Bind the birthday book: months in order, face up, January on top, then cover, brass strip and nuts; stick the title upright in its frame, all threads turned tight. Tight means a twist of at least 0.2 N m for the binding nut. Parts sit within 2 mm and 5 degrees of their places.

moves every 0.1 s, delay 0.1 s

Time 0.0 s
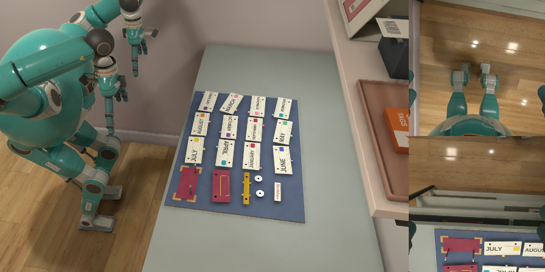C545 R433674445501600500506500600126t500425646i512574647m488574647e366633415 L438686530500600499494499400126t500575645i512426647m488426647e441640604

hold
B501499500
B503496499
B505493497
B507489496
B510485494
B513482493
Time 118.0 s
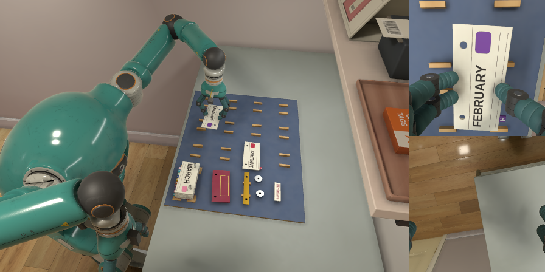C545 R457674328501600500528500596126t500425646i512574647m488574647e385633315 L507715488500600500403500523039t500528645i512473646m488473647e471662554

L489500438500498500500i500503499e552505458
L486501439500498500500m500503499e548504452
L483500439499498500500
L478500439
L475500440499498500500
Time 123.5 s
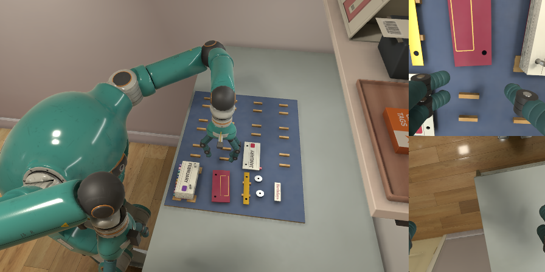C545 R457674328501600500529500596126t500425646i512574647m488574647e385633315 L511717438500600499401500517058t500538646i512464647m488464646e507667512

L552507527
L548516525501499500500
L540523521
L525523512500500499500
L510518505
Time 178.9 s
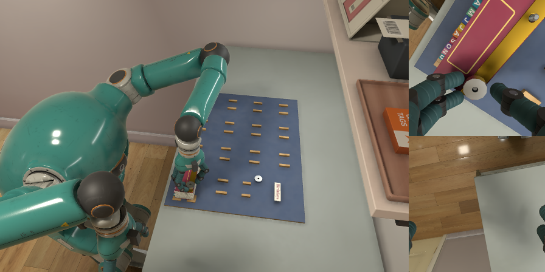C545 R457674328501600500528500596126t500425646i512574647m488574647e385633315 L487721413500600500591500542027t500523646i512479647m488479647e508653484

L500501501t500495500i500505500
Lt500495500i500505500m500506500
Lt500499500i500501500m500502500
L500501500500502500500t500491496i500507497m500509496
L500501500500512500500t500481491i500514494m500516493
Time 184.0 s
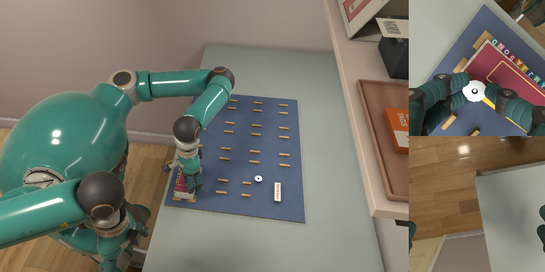C545 R457674328501600500528500596126t500425646i512574647m488574647e385633315 L486722413500600499456501590015t500516644i512485646m488484646e513674482

hold
L500499500500502500500
hold
hold
Lt500488495i500509497m500510496
Lt500501500i500501500m500501500
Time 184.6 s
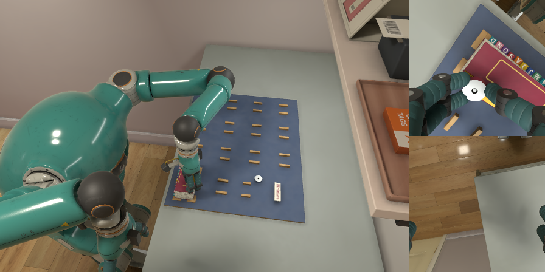C545 R457674328501600500528500596126t500425646i512574647m488574647e385633315 L486722413500600499459501591015t500516644i512485646m488484646e513674482

L500498500t500501500i500499500m500498500
L501497500t500502500i500498500m500497500
L505493501t500502500i500497500m500496500
L511489503500498500500t500507500i500492500m500492500
L519489505500489501500t500507500i500492500m500493500
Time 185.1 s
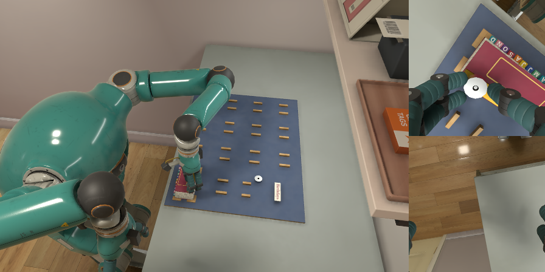C545 R457674328501600500529500596126t500425646i512574647m488574647e385633315 L487720413500600499460501591021t500520645i512482646m488481647e513673483

L527492507500479501500
L531495508500467500500
L532498508500456500500
L532499507500450500500
L532500507501448500500e499495510
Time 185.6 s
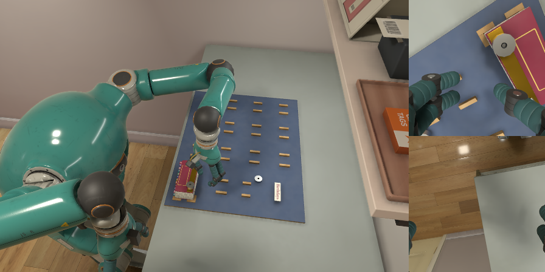C545 R457674328501600500528500596126t500425646i512574647m488574647e385633315 L501716416500600499421501562036t500527645i512474646m488474647e512671490

L532500508501448499500e498494509
L531500508500449499500e498494508
L531500508500448500500
L531501507500449500500
L532503508500448499500
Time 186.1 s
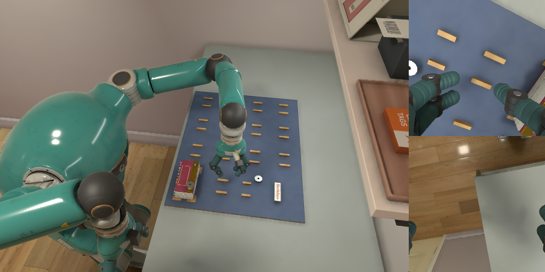C545 R457674328501600500528500596126t500425646i512574647m488574647e385633315 L517716420500600499402500479036t500527645i512474646m488474647e512669494

L532504508500448499500
L531507508500448500500
L529510507500450500500
L527515506500456499500
L523519505500464499500
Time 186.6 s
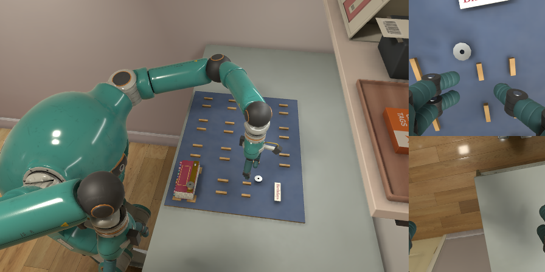C545 R457674328501600500528500596126t500425646i512574647m488574647e385633315 L534719424500600500463500407036t500527645i512474646m488474647e512670494

L515520503500478500500
L507519502500489500500
L502511500
hold
L500500500
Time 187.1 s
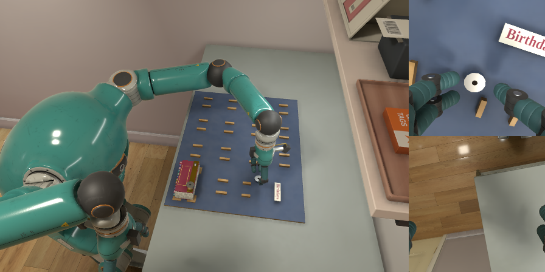C545 R457674328501600500528500596126t500425646i512574647m488574647e385633315 L543729425500600500509500400036t500527645i512474646m488474647e512674494

hold
L500501500t500497501i500504500m500505500
L500505500t500496501i500505500e500499500
L500509500t500496500m500505500
L500509500t500494500i500505500m500505500
L500507500t500494500i500505500m500505500
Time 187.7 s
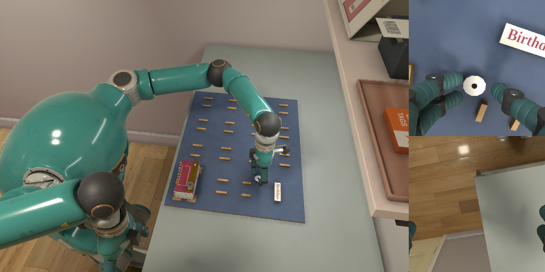C545 R457674328501600500528500596126t500425646i512574647m488574647e385633315 L543730425501600500509499400029t500524646i512477646m488478647e512674494

L500503500t500495500i500505500m500505500
Lt500495500i500505500m500505500
Lt500499500i500501500m500501500
Lt500493497i500504498m500505498
Lt500487494i500508496m500509496
L500499500t500483493i500512496m500513495
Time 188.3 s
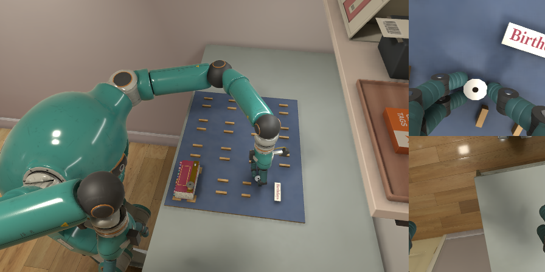C545 R457674328501600500529500596126t500425646i512574647m488574647e385633315 L543733425501600500509499400019t500518646i512482647m488483647e512675494

L500491500i500512496
L498482500500499500500
L493474501500494500500
L487471502500486500500
L479474503500472500500
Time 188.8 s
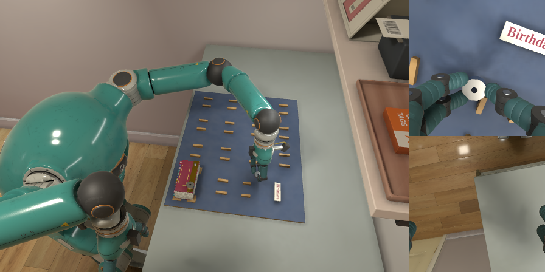C545 R457674328501600500528500596126t500425646i512574647m488574647e385633315 L542726426501600499512499401016t500516645i512483646m488483647e512672495

L473480505500459500500
L468486506500452500500
L466491506500450501500e495487512
L465495505500449501500e494486512
L464498506500449501500
